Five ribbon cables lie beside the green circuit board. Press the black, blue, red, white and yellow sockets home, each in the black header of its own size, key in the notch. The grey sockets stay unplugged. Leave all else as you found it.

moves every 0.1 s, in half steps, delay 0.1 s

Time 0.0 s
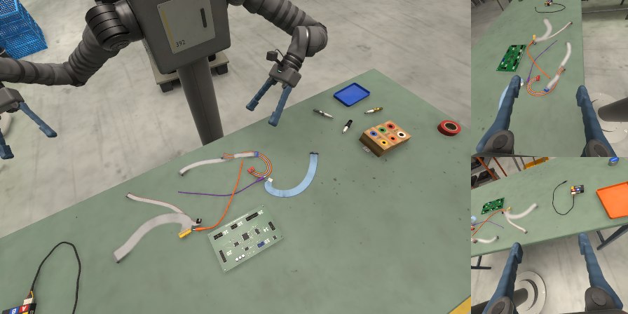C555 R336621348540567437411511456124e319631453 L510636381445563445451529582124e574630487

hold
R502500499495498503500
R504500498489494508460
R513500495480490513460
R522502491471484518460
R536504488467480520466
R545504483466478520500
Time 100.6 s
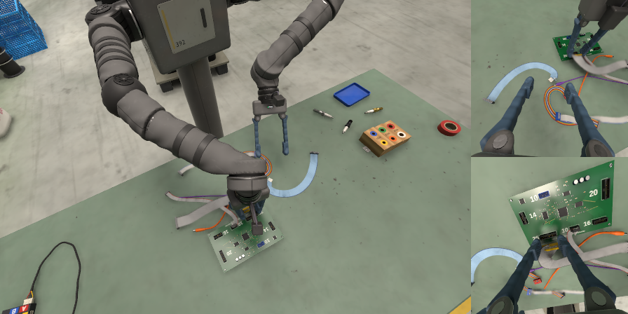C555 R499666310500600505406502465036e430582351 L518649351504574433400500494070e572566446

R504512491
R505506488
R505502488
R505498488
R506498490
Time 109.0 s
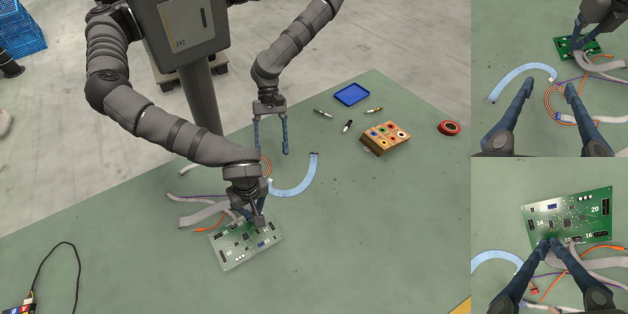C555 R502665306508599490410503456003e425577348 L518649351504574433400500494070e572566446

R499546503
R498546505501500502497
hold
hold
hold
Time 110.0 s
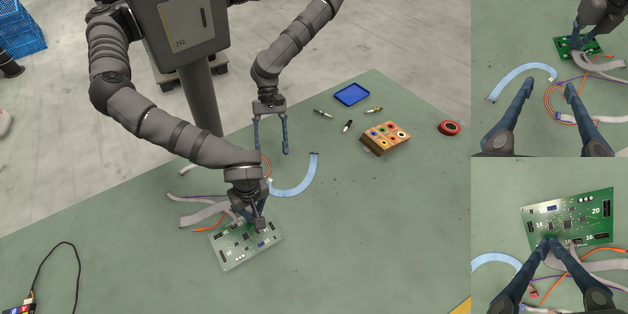C555 R502666305507599490410502457000e426579349 L519649351505575434400501494070e572566446

R498454510498488483540 L507482517528472476500
R498448522495482473540 L509482520530470475500
R497444533494476467540 L509482525532470474500
R495446550493474465540 L510480531533470476500
R493462560493472465522 L510480536531468477500
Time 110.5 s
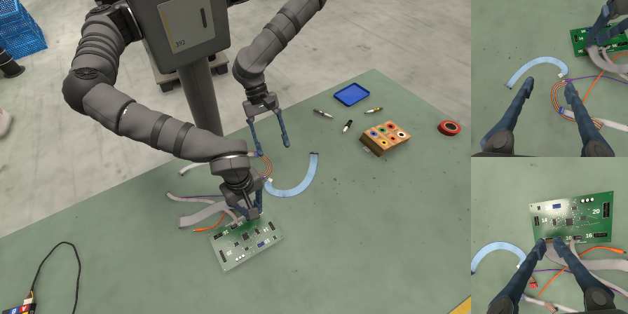C555 R501658308520597489415512448029e414572345 L520645354528583452405519477070e558553434

R493472567492472463500e391498490 L510482540531468477500
R493476572492472463500 L511480546529466478500
R491482577492472463500 L514480556529466478500
R492488579493470465500 L516476569525466480500
R491492582493470465500 L519472592517468484500
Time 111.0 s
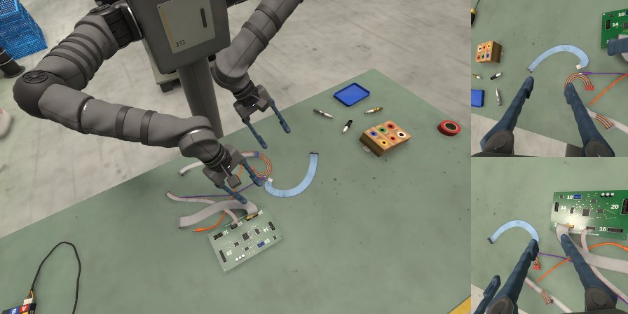C555 R500652322547588489433527431051e390572343 L522641363550584480417541462070e542545426

R492494583492470463500 L523468608504474491500
R491498586490470464500 L524472605485486501500
R494500587490472464500 L521478591471500509500
R494506587490472464500 L514486569462510513500
R496510586490472464500 L510490553460516514500
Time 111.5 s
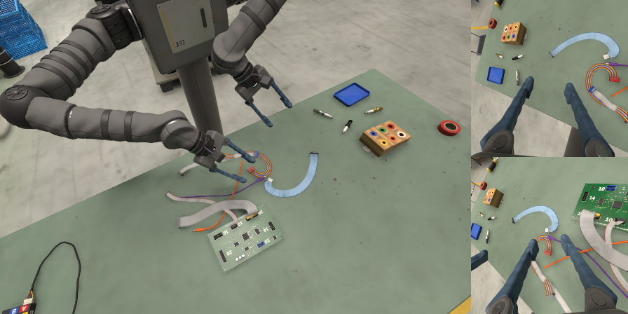C555 R498651340569573496458536417051e373581345 L527635383556582487425543450070e547537434

R496516583489470465500 L504492538460520514500
R500520581488472464500 L504494529462520513500
R506528576488472464500 L503494523461522512500
R510538570489474465500 L501494515467518511500
R515542553489476470500 L499496507477512508500
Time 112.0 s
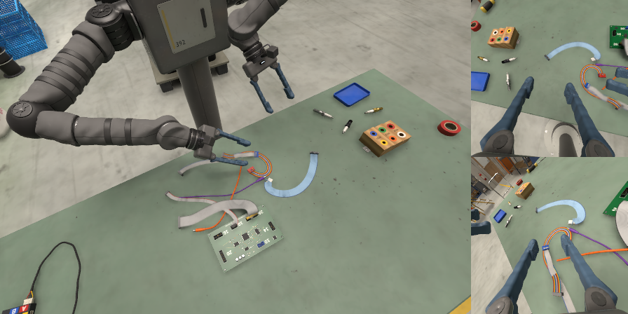C555 R498654358585553506485535408051e363594349 L529633392544578456415521452070e563537451

R515542537490480473500
R512530519
R506514508497494490500
hold
R500500500
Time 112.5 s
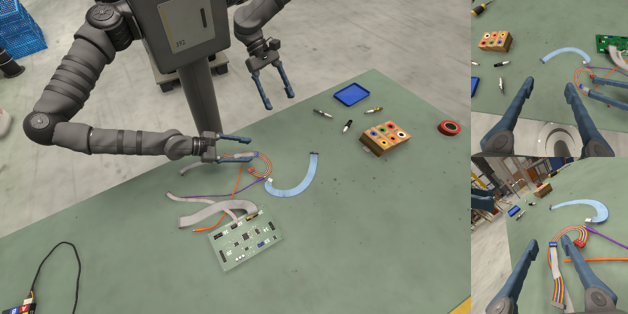C555 R501661365591539515503530405051e365602350 L528633393539575446412513454070e568539456

hold
R504502500500500500483
R520508503498496501500
R535516506498494501500
R540522508496492500500
R533528507
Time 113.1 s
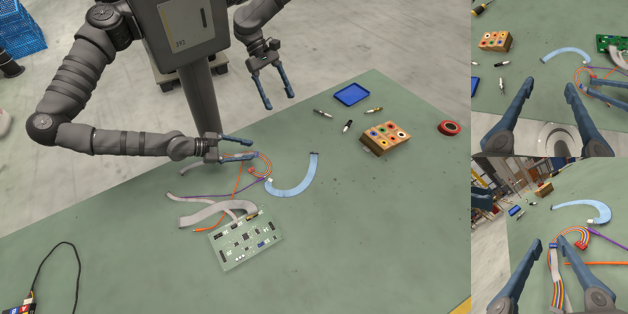C555 R502662366591539516504529405034e368602349 L528633393539575446412513454070e567539456

R520530503 L500500500
R508532503
R501524502
hold
R500514500501500502486
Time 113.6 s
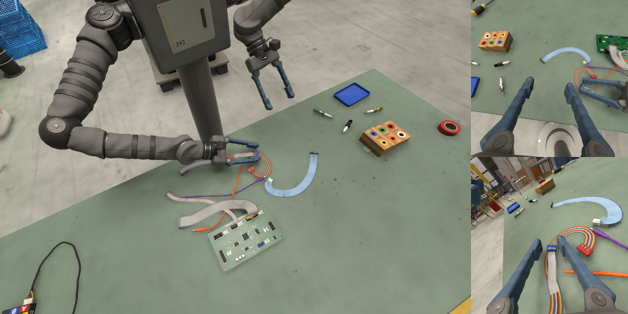C555 R508667367591538518507528404034e374605348 L528633393539575446412513454070e567539456

hold
hold
hold
hold
hold
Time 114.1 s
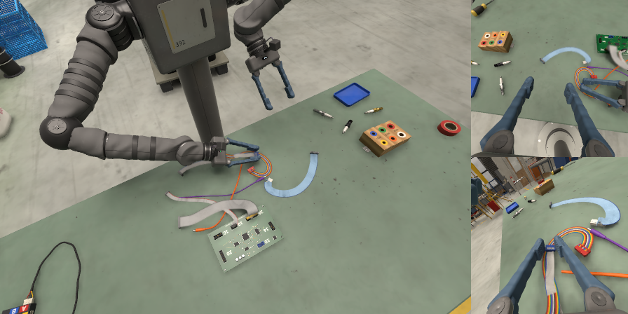C555 R508667366591538517507527404021e374606348 L529633393539575446412513454070e568539456

R498512510494498501500
R498516510479498500500
R498518510465498498500
R498522510456500498500
R498522505461500507500
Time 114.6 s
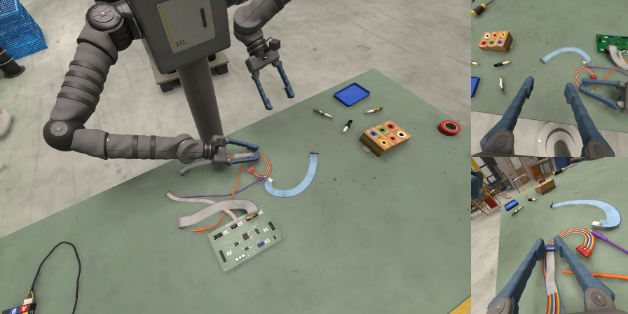C555 R508668367591539514508517402021e371611351 L528633393539575446412513454070e568539456

R499522503475500522500
R501520502488500538500e544450468
R500520500497500545500
R498518501498500539500
R496518500
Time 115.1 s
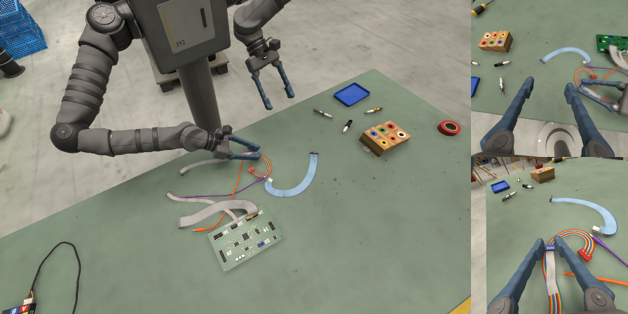C555 R509669367584554506507500400022e374612351 L528633393539575446412513454070e567539456

R496516500499500512493
hold
hold
R495516498499500503504
hold
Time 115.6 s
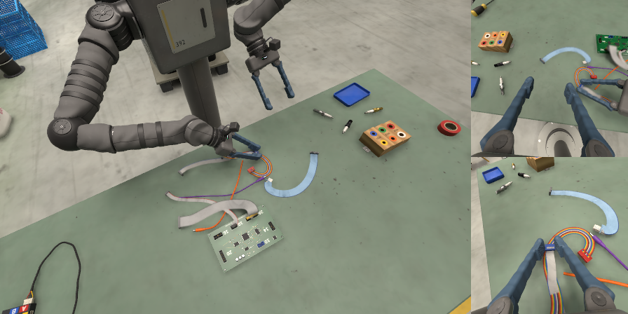C555 R509669368578562506508500400021e379607348 L528633393539575446412513454070e568539456

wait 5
R484498486503508505500
R473480471509516509500
R463456452513526511500
R465438442518532513500
R467436438519536515500
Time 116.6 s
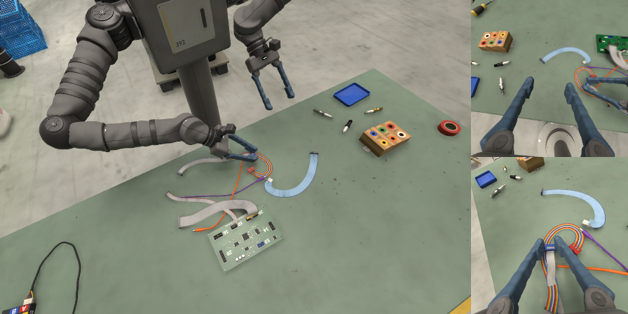C555 R504665362576565501498505400021e376604348 L528633393539575446412513454070e568539456

R474442439521538514500
R481452442521538514500
R488460447523538513500
R492468450523540513500
R497472452523540513500
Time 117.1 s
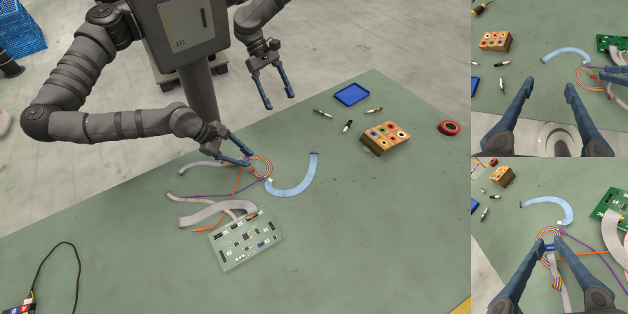C555 R500654350568573492469519407021e373594346 L529633393539575446412513454070e568539456

R501476454524538512500
R503480455524538512500
R506484456524538512500
R509488457523538510500
R510492459523538510500
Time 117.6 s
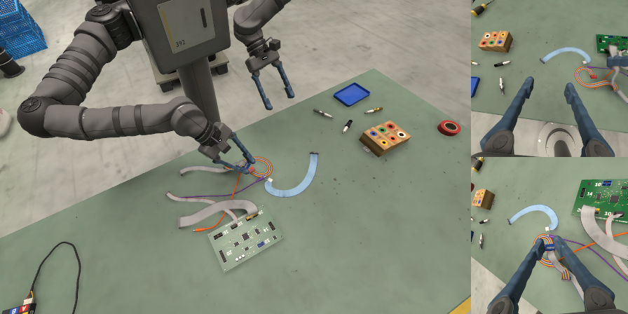C555 R500650340559580488443531424021e378588345 L528633393539575446412513454070e567539456

R511494460525538509500
R513496461524540508500
R516498462524540508500
R516500462523540508500
R517502464523540508500
